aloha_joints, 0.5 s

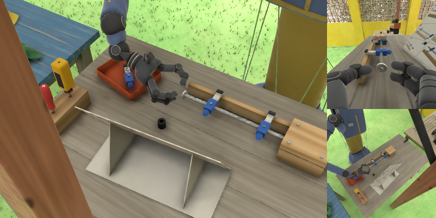R joints 64 55 -81 97 -34 45 140, 727 -117 67, -14 95 -28, 99 12 -9, 42, tips 0 -33 159, 15 32 160, -15 31 160. Torso joints 680. Camera 1431 461 1043, -47 -44 -76, -65 76 -4
[1.114, 0.962, -1.408, 1.699, -0.599, 0.790, 2.446, 0.28, 0.000, -0.033, 0.159, 0.015, 0.032, 0.160, -0.015, 0.031, 0.160, 0.680]

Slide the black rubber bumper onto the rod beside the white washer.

[1.151, 0.990, -1.400, 1.717, -0.613, 0.812, 2.475, 0.28, 0.000, -0.034, 0.159, 0.015, 0.032, 0.160, -0.015, 0.032, 0.160, 0.680]
